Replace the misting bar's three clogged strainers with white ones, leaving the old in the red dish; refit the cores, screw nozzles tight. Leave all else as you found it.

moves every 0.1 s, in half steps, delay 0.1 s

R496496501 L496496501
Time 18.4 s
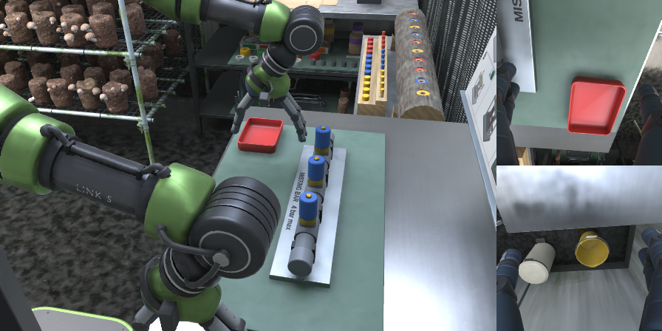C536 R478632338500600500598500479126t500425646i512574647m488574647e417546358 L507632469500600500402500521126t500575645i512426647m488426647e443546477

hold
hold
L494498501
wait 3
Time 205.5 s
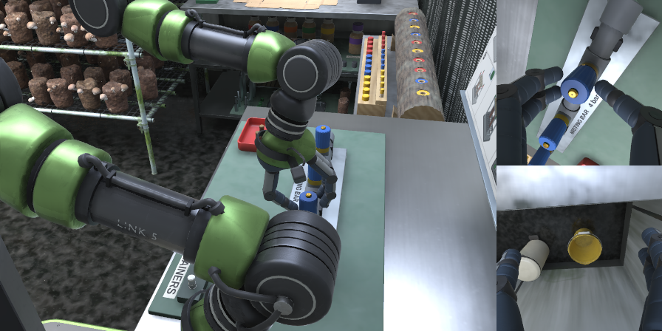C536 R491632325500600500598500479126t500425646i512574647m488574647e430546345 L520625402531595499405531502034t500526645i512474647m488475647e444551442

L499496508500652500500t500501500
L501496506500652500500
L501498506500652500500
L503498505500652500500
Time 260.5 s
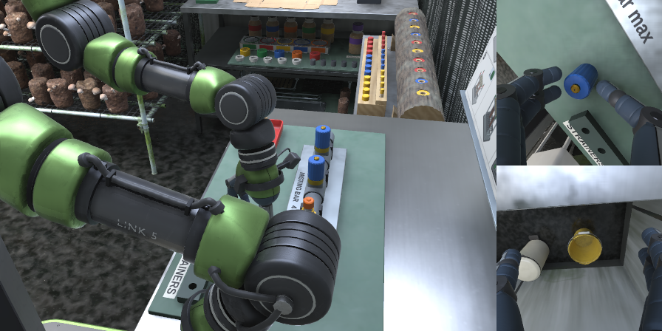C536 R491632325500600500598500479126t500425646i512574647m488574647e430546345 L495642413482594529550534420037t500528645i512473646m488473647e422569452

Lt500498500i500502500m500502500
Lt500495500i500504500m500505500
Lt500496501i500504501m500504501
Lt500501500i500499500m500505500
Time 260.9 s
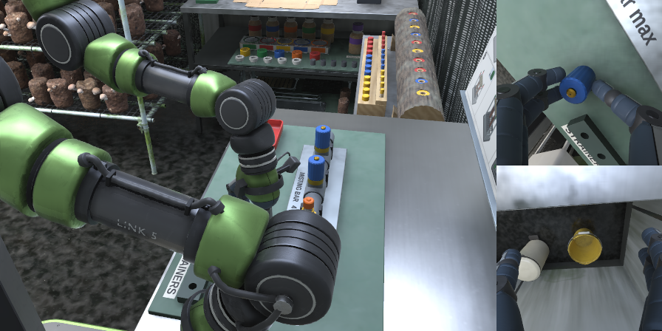C536 R491632325500600500598500479126t500425646i512574647m488574647e430546345 L495644413482594529550534420027t500522645i512478646m488478646e422569452

Lt500497498i500502499m500502499
Lt500492497i500506498m500505498
Lt500490497i500507498m500505498
Lt500493498i500505499
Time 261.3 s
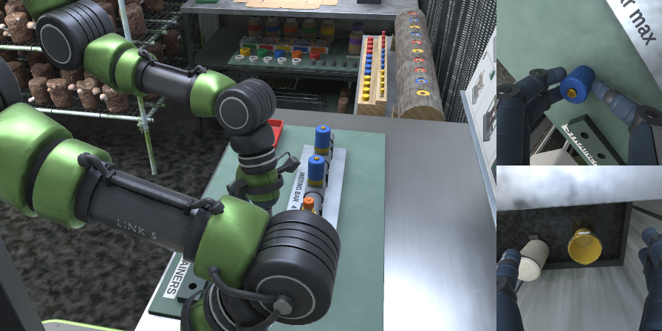C536 R491632325500600500598500479126t500425646i512574647m488574647e430546345 L495644413482594529550534420025t500521645i512479646m488480647e422569452

L498492500t500493498i500505499m500506498
L498482502i500506499
L498462502
L498438502t500492497
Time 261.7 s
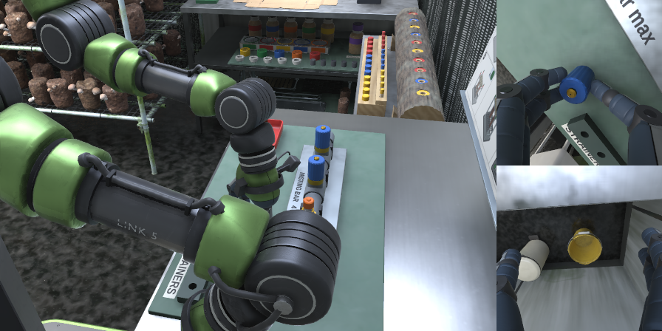C536 R491632325500600500598500479126t500425646i512574647m488574647e430546345 L495643413482594529550534420023t500520645i512479646m488480646e422569452

L502416500i500506498m500506498
L507404497
L520402491t500491497i500507498m500507498
L537408484
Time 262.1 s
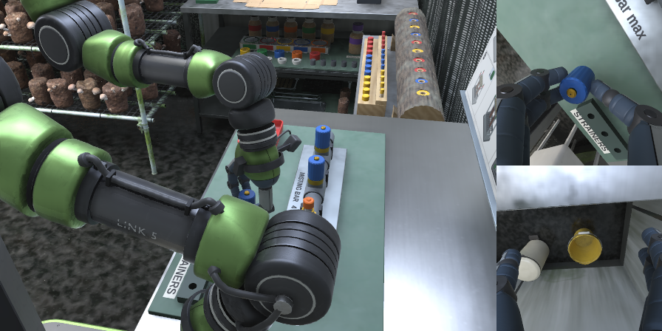C536 R491632325500600500598500479126t500425646i512574647m488574647e430546345 L496633413482594529550534420023t500520645i512479646m488480646e421570453

L559422474498498500500t500490497m500508498
L582440464i500508498
L593462457496500497500
L595480458496500497500
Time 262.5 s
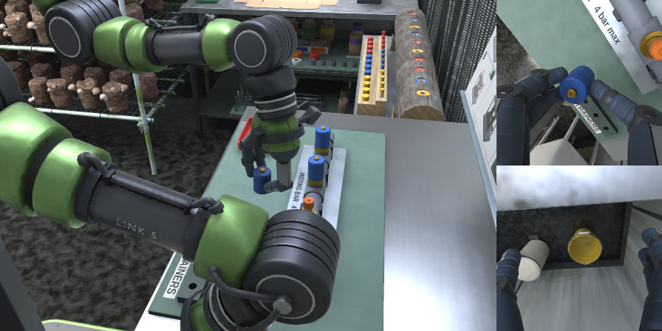C536 R491632325500600500598500479126t500425646i512574647m488574647e430546345 L505617409482594528550534420023t500520645i512479646m488480646e430564448

L579492465
L557496475496500497500
L531496485
hold
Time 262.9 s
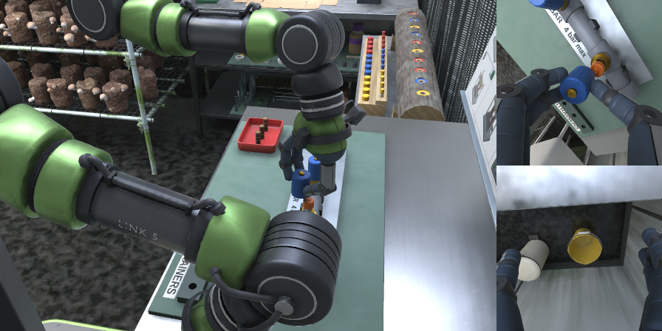C536 R491632325500600500598500479126t500425646i512574647m488574647e430546345 L518615402482595527550532420023t500520645i512480646m488480646e443551442

hold
L498498502
hold
hold
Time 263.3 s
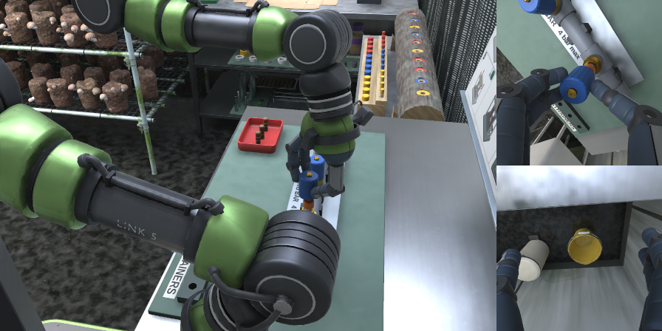C536 R491632325500600500598500479126t500425646i512574647m488574647e430546345 L521615401483595526550531420023t500520645i512480646m488480646e445549441

L498506502500500498500
L498512500501500496500
L496526499
L498534502
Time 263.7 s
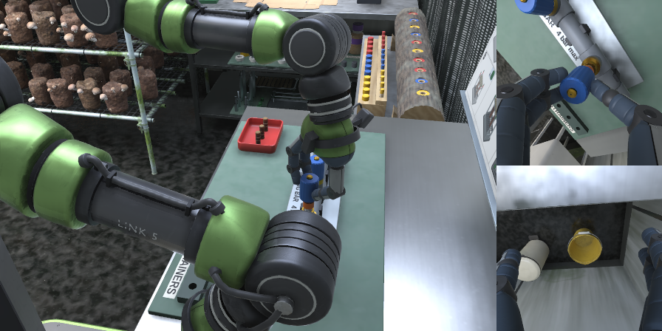C536 R491632325500600500598500479126t500425646i512574647m488574647e430546345 L522616401484595527551531420023t500520645i512480646m488480646e445550441

L497538504
L497534504
L498526502
L498518502
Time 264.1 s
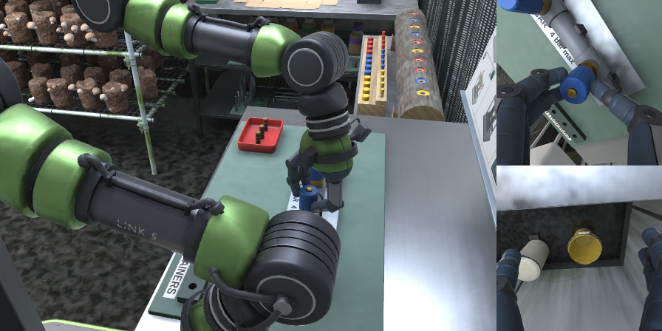C536 R491632325500600500598500479126t500425646i512574647m488574647e430546345 L522623401485595527551531420023t500520645i512480646m488480646e445549440

hold
hold
hold
hold
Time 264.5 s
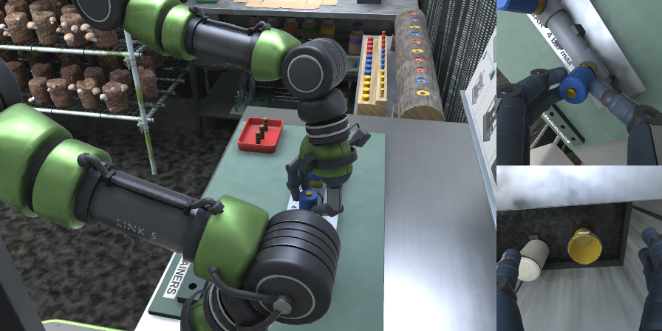C536 R491632325500600500598500479126t500425646i512574647m488574647e430546345 L522624400485595527551530420022t500519645i512479647m488480647e446548440

hold
L496500501500528500500t500490497i500509497m500510497
L494500501500558500500i500510497
L489500502500598500500t500489496m500510496
L487500502498626500500
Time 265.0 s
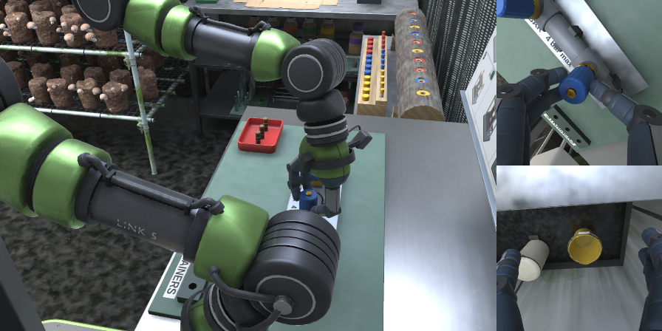C536 R491632325500600500598500479126t500425646i512574647m488574647e430546345 L521624400489595528540531414022t500519645i512479647m488480647e446548440

L487500504498646500500
L487500506498652500500
L488500508500654502500
L490500508500654502500
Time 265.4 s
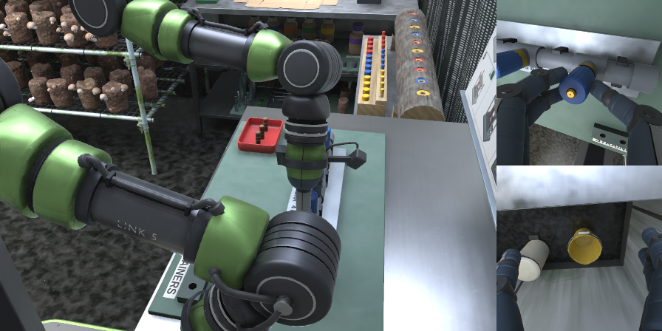C536 R491632325500600500598500479126t500425646i512574647m488574647e430546345 L521624400509595529479530407022t500519645i512479646m488480646e443551441

L492500511502654502500
L494500511500654502500
L496500511500654502500
L498500512500652500500
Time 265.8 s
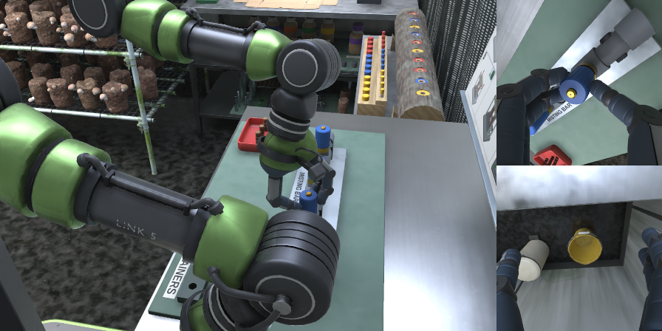C536 R491632325500600500598500479126t500425646i512574647m488574647e430546345 L520624401529595511414531459022t500519645i512480646m488480646e443551442

L500500512502652500500
L502500511502654500500
L505500509502654500500
L505500507502654500500
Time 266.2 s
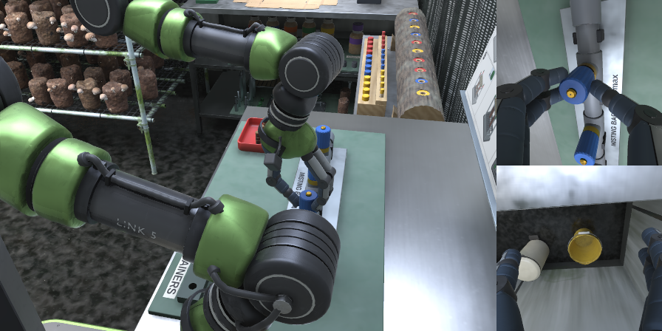C536 R491632325500600500598500479126t500425646i512574647m488574647e430546345 L520625402527595484414531541022t500519645i512480646m488480646e444550442

L505500505502654498500
L508500503500654498500
L506500501500654498500
L506500499500654498500
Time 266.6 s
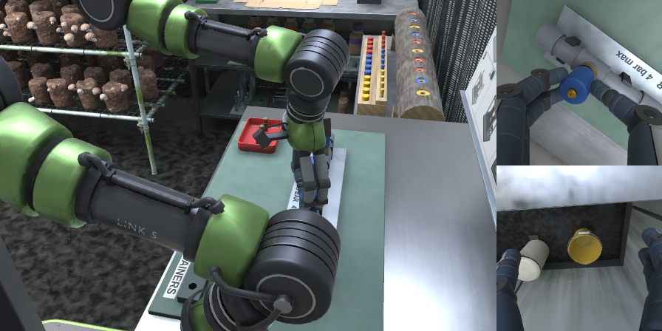C536 R491632325500600500598500479126t500425646i512574647m488574647e430546345 L521625402501595469489531595022t500519645i512480646m488481646e446548442

L505500497500654498500
L505500497500650498500
L503500496500630498500
L501500496498604498500t500492498i500507498m500507498
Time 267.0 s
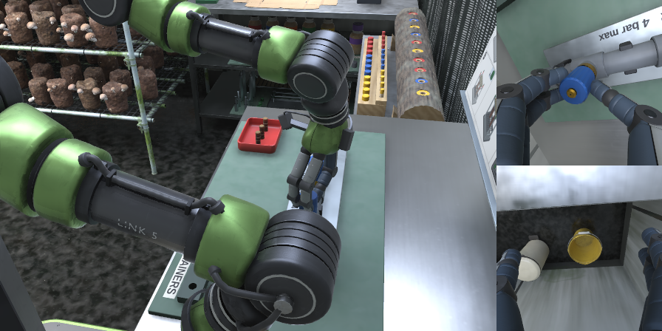C536 R491632325500600500598500479126t500425646i512574647m488574647e430546345 L522625402476595480567531567022t500519645i512480646m488480646e448546440

L498498498496564497500t500497499i500503499m500503499
L496498501494526499500t500501500i500499500m500499500
L495498503496484499500t500502500i500498500m500498500
L493498505498446500500t500503500i500497500m500497500
